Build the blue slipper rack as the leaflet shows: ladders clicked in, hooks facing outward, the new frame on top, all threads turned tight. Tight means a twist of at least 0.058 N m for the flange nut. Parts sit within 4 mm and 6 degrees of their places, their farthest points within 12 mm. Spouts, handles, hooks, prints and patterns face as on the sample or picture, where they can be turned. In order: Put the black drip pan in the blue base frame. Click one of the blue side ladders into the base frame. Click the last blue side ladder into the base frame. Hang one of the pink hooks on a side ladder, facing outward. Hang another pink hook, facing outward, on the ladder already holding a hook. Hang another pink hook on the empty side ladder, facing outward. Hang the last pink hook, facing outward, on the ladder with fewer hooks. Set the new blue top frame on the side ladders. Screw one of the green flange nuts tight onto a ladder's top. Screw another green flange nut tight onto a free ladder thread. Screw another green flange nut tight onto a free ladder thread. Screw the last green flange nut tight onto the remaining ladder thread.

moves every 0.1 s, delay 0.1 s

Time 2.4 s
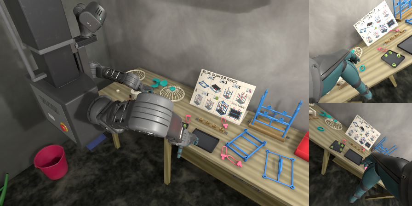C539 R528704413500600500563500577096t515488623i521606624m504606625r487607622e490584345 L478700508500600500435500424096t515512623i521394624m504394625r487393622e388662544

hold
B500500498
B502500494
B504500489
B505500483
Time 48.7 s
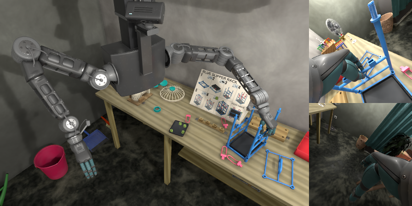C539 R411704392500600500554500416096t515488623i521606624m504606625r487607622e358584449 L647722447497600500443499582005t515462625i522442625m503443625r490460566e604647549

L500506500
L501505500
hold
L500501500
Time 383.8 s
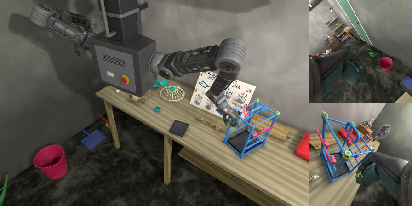C539 R599702454500600500588500453010t515535624i524558625m506561625r490542557e557575421 L361653593500600500578500562027t515474624i524432626m506433625r490460566e343570537

R531463476500501500500
R534465478499501500500
R535472481499501500500t500510497r500501499
R534483484500501500500
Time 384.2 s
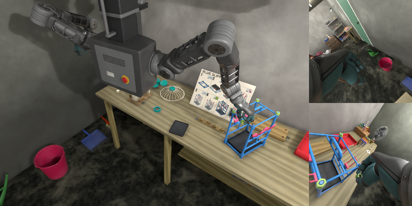C539 R613686444500600500587500451010t515535624i524558625m506561625r490542556e549564425 L361653593500600500578501562027t515474624i524432626m506433625r490460566e343570537

R526496489e509500507
R513506495
R504510498
hold
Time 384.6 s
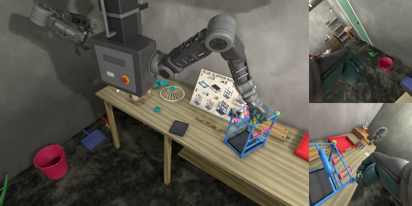C539 R623685441500600500587500451010t514535624i524558625m506561625r490543556e553565427 L361653593500600500578501562027t515474624i524432626m506433625r490460566e343570537

R500502500
R500501500
hold
R500501500
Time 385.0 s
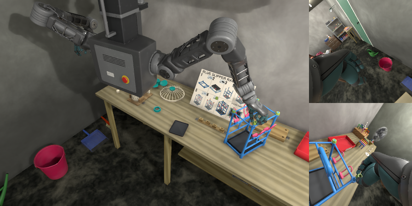C539 R623686441500600500587500451010t514535624i524558625m506561625r490543556e553566426 L361653593500600500578501562027t515474624i524432626m506433625r490460566e343570537

hold
hold
hold
R500502502
R501505503
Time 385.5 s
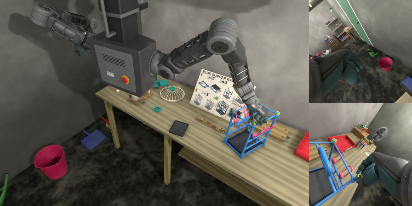C539 R623687441500600500587500451010t514535624i524558625m506561625r490543556e554567426 L361653593500600500578501562027t515474624i524432626m506433625r490460566e343570537

R501505502
R500504501500501500500
R500503500
R500503500500502500500
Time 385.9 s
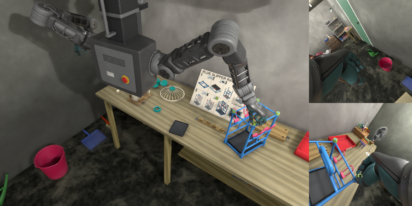C539 R623689442500600500587500450010t514535624i524558625m506561625r490543556e555568426 L361653593500600500578501562027t515474624i524432626m506433625r490460566e343570537

R500503500500505500500
R500503500500509500500
R500503500500512500500
R500503500500515500500
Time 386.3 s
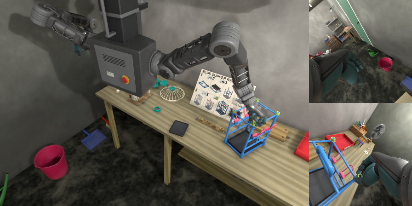C539 R623690441500600500581500442010t514535624i524558625m506561625r490543556e557570426 L361653593500600500578501562027t515474624i524432626m506433625r490460566e343570537

R500502500500516500500
R500502500500515500500
R500501500499509500500
hold
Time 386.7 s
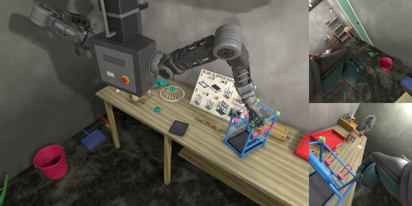C539 R623691441500600500567500425010t514535624i524558625m506561625r490543556e560572426 L361653593500600500578501562027t515474624i524432626m506433625r490460566e343570537

hold
hold
R500502500500501500500
R501504500500503500500
